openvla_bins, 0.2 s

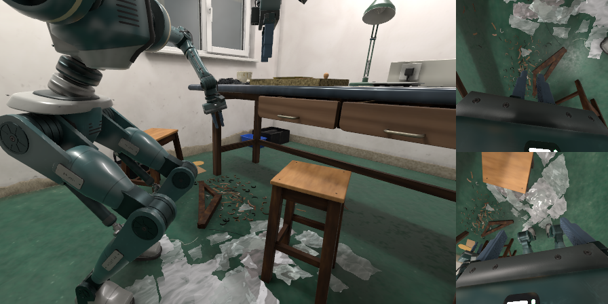R 105 -267 593, -1 95 31, -10 30 -95, 110. L -43 -138 1090, 24 90 36, -91 33 -23, 21. Camera 768, 1 -95 -31

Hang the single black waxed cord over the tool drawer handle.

128 128 128 128 128 128 255 110 143 126 128 127 143 49
